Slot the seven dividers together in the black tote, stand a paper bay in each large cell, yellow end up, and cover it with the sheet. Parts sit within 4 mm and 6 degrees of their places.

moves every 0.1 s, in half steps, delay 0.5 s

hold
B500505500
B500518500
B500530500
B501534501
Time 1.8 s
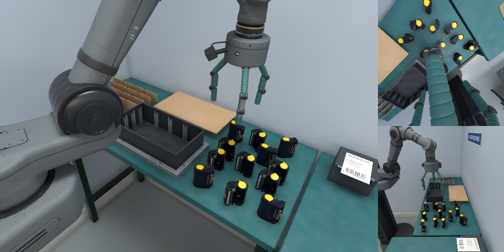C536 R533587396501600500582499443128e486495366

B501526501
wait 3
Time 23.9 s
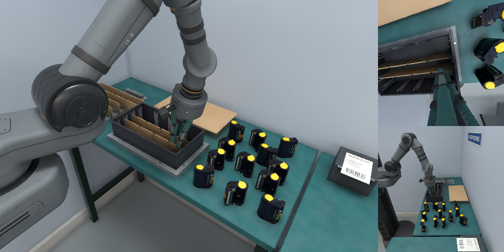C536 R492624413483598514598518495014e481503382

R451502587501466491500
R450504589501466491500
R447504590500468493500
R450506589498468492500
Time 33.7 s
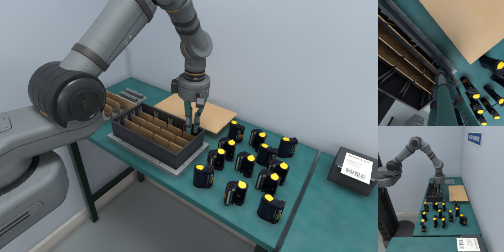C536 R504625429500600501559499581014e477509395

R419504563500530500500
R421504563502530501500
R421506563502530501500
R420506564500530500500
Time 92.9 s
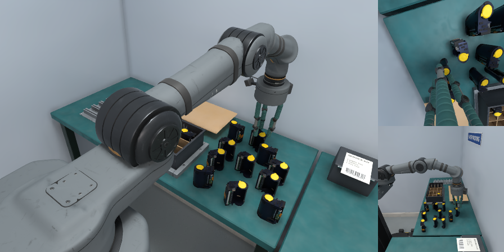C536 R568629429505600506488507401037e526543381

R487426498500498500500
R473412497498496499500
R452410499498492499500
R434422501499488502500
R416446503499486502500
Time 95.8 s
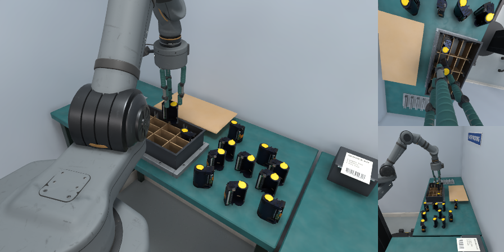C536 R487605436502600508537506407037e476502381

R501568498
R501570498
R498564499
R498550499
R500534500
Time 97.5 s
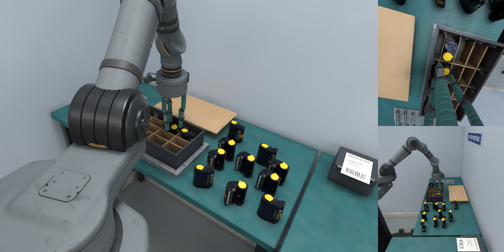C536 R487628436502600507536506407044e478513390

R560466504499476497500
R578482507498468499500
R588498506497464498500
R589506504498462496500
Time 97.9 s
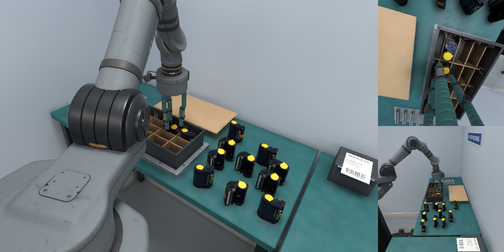C536 R489622436502600507538506408046e478510388

R588506506499464497500
R588506506499464497500
R590506506498462496500
R589506507498462496500
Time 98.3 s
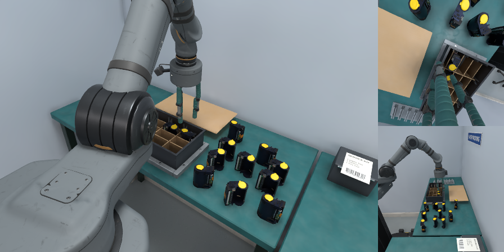C536 R506619437502600506560504420051e488512387

R588506506499462497500
R583506506499464497500
R577504504499468497500
R557502505499476497500
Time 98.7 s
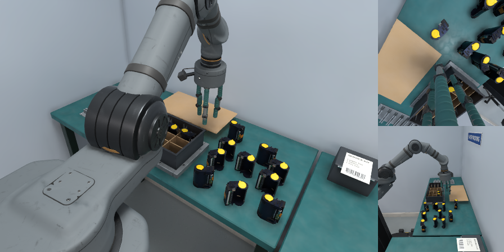C536 R523620438503600505578501437051e500519387

R538502504499484497500
R517502504
hold
hold
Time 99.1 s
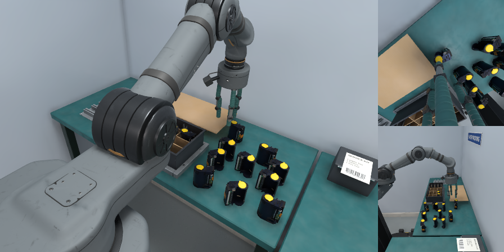C536 R543621439503600505592499461051e511529387

hold
hold
hold
hold
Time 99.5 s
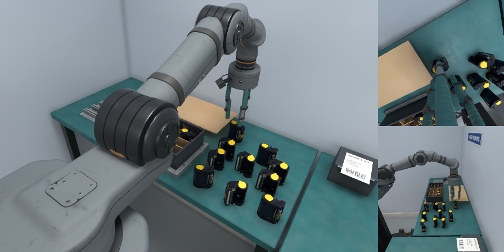C536 R546622439504600504594498466051e514534387

R499514502502500501500
R499528502
R500534500
R502528501
R500516500
hold
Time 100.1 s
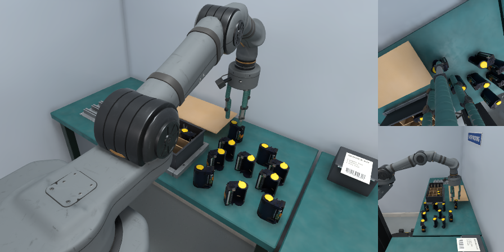C536 R546622440504600505594498466051e514534387

hold
R500500500500500500481
hold
hold
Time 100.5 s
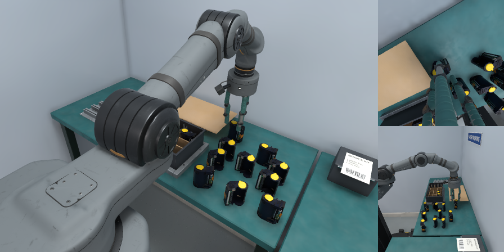C536 R546628440503600505594499466051e515537388

hold
hold
hold
hold
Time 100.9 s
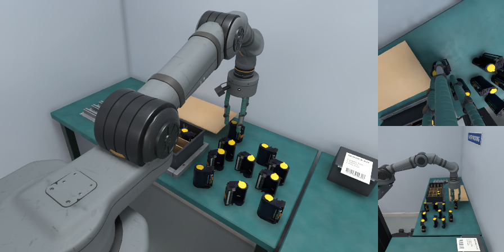C536 R546629440503600505594499466044e515537388

hold
R500500500500500500490
hold
hold
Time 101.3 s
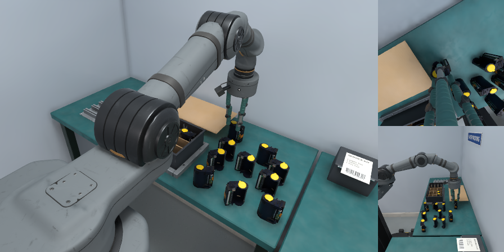C536 R546628440503600505594499466038e515537388

hold
hold
R498478499
R493454500
R474430502500498500500
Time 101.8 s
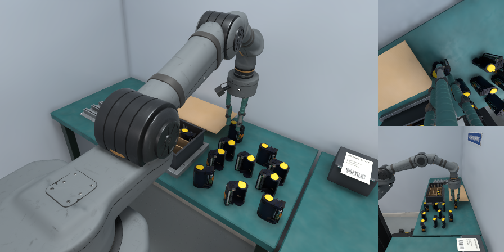C536 R546629440503600505594499466037e515537388

R452422504500496500500
R430428503497494501500
R413442504497494501500
R403458504499492502500
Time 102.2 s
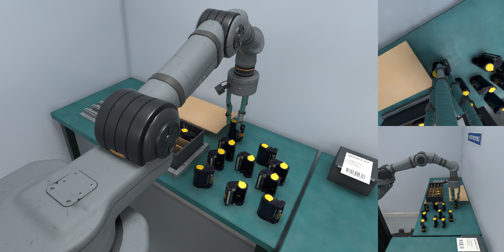C536 R545622440503600506594499466037e514533387

R398470504499492502500
R396480504499492502500
R396486504500492500500
R394490503498492499500
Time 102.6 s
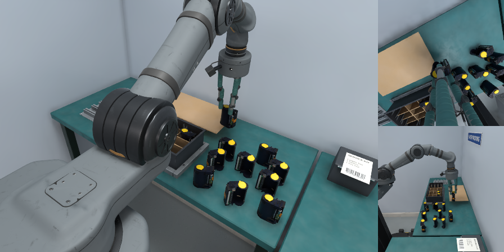C536 R529608441503600506595499470037e505520385

R393492505497492501500
R395494506499492502500
R397496505499494502500
R401498503500494500500
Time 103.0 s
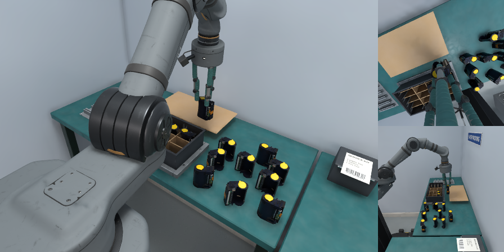C536 R506604442503600506597499476037e491511384

R408502503500494500500
R433508503502494501500
R463512501
R486508500499498502500
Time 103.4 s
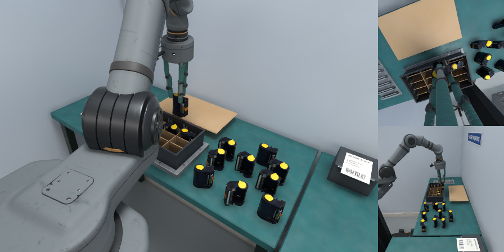C536 R486603443502600505598499481037e478507385

hold
hold
R500500500
hold
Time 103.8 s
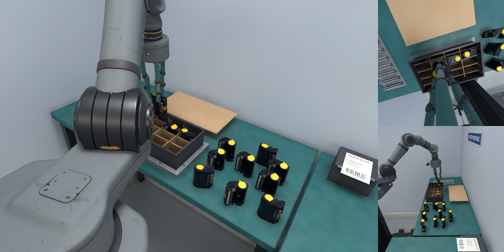C536 R471604443502600506599499484037e470507385

hold
hold
R500520500500502500500
R500540500
R502558501500502500500
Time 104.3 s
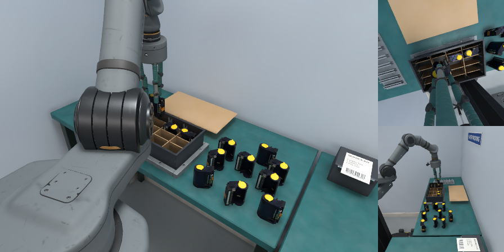C536 R471604443502600505599499485037e469507386

R502568501
R500572500
R500564500
R500550500
R501534498
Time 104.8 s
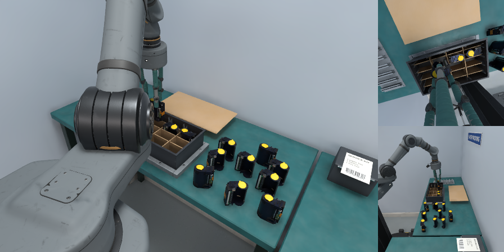C536 R471614443502600505599499483037e469510389

R501516498
hold
R500502500500500500500
hold
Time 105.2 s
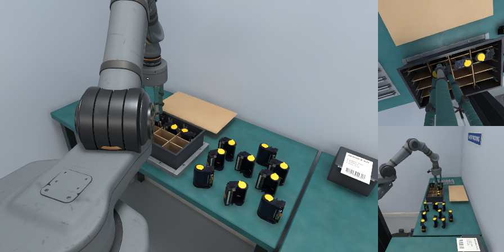C536 R471627443502600505599499483037e470517393

hold
R500502500500500500510
R500502500500500500508
hold
hold
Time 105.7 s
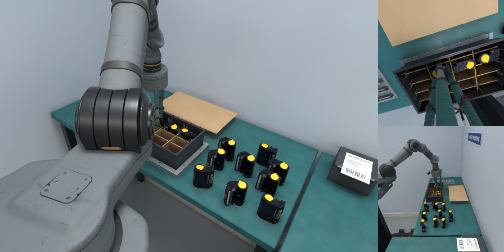C536 R471628443502600506599499483037e470517394

R500496500
R504484498
R510470492500498500500
R537464474500492500500
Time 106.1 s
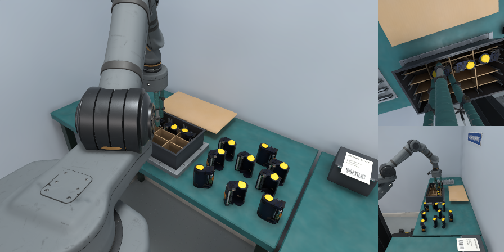C536 R471628443502600506599499483045e470518394

R563470453498484499487
R581480441497482501500
R585490439497480501500
R586496437496480499500
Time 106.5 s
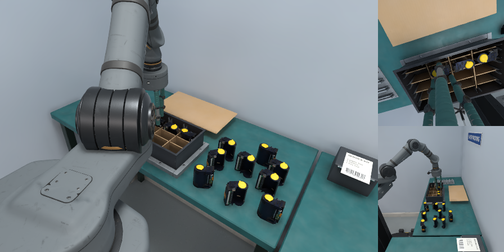C536 R472625443502600506599499484045e470515392

R584498436496480499500
R586500437496480499500
R586502437496480499500
R586504437497482501500
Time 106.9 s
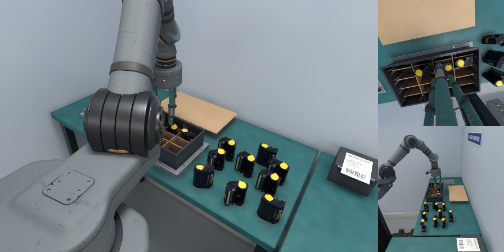C536 R490620429501600505600499499032e481508384

R585504439497482501500
R581504441496482499500
R572504447497482501500
R554502459497486501500
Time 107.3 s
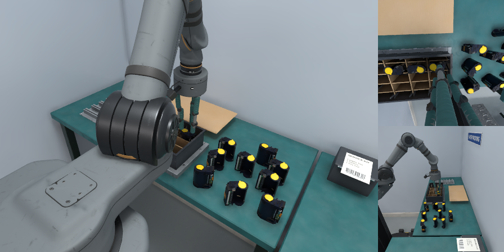C536 R506620417501600503599499512032e494505376

R535502473498492499500
R515502488
R505500496
hold
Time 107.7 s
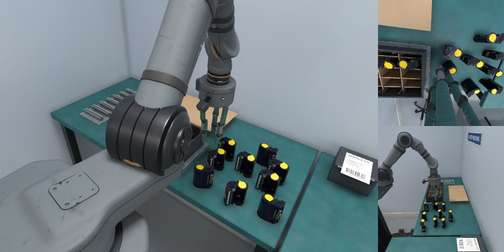C536 R524621405500600501597499526032e506504368

hold
hold
hold
hold
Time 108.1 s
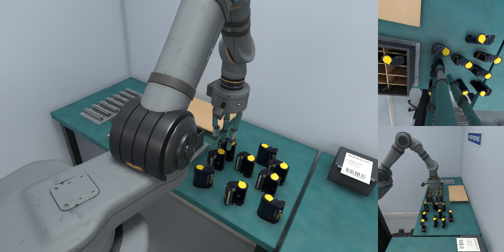C536 R528621401501600501596499529032e509504366

R499516502500498500500
R499530502
R499534502
R498528499
R498516499
hold
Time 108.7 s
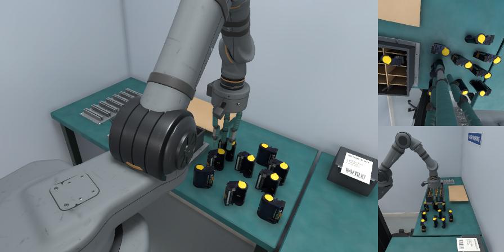C536 R528623401501600501595499530032e510505367

R500504500500498500486
hold
hold
hold
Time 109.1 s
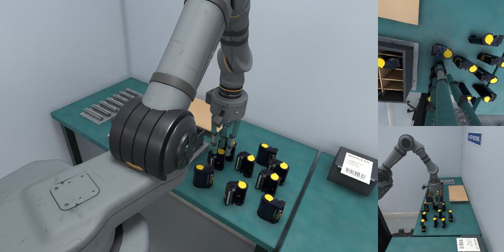C536 R528628401500600501595499530032e511508369

hold
hold
R503502499501500498494
hold
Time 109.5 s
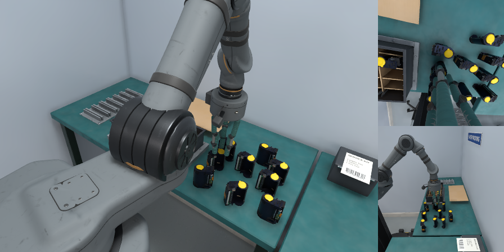C536 R528628401500600501595500531024e511508370

hold
R502502501498500499500
hold
hold
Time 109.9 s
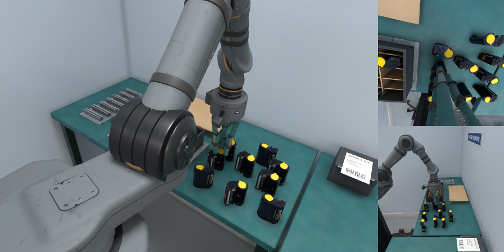C536 R528628401500600501595500531022e511508369

hold
hold
hold
R502480501
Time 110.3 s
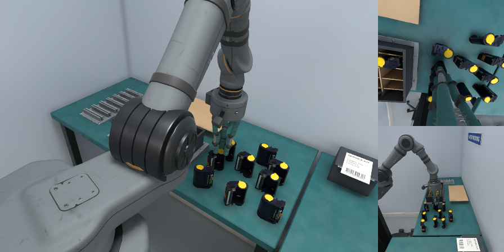C536 R528628401500600500595500531022e511508370

R499452502500502500500
R490422508500504500500
R479406517500508500500
R460410531500516500500
R444424544499522502500
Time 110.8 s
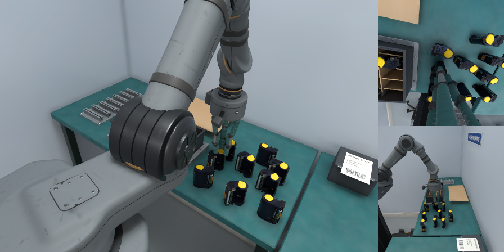C536 R528625401501600500595499531021e511507369

R429450556499528502500
R416476564500532500500
R411494568500534500500
R411502568500534500500
